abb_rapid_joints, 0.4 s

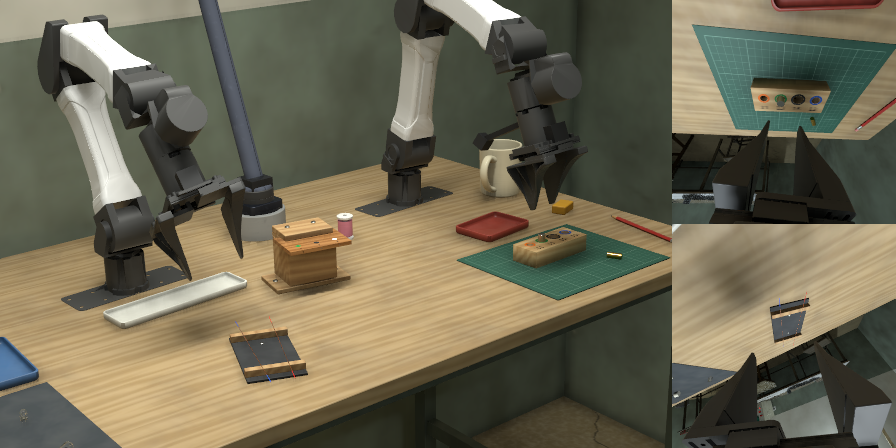R joints -5 -32 136 39 86 16, 306 -295 909, 61 2 -79, 25 94 22, 75. L joints 10 12 97 50 94 -2, 427 252 896, 36 1 -93, 17 98 8, 36. Camera 1528 -1084 1459, -73 60 -33, 65 76 -4
T_ROB_R: MoveAbsJ [-4.6,-32.3,136.0,39.1,85.8,15.6], vmax, fine, tool0;
T_ROB_R: g_MoveTo 75.0;
T_ROB_L: MoveAbsJ [9.6,11.7,97.4,50.1,94.2,-1.8], vmax, fine, tool0;
T_ROB_L: g_MoveTo 36.0;

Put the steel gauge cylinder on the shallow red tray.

T_ROB_L: MoveAbsJ [9.7,15.6,97.0,49.5,94.2,-1.4], vmax, fine, tool0;
